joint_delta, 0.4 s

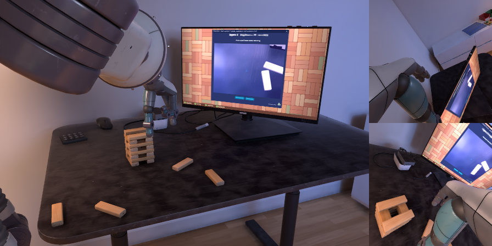R joints 47 59 -71 124 30 -56 45, 503 -161 133, -1 -3 -100, 89 46 -2, 66, tips 21 -1 153, 22 117 155, 9 54 93. L joints 81 13 -38 83 32 -106 36, 814 32 600, 0 0 -100, -100 0 0, 119, tips 21 14 152, 30 -130 154, 6 -130 154. Torso joints 567. Camera 141 -918 424, 47 82 -32, 86 -50 -1

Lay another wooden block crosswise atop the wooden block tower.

R610560405380841703057501t500500500i500501500m500500500 Lt500500500i500500500m500500500
